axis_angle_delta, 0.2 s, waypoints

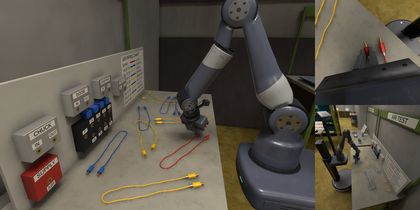R 327 -149 16, -26 -42 -87, -86 50 2, 13. Base. Camera 343 639 458, 21 -91 -37, -97 -22 0

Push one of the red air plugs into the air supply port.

position: 0.0 0.0 1.7; gripper: 0.1
base: 0.0 0.0 0.0
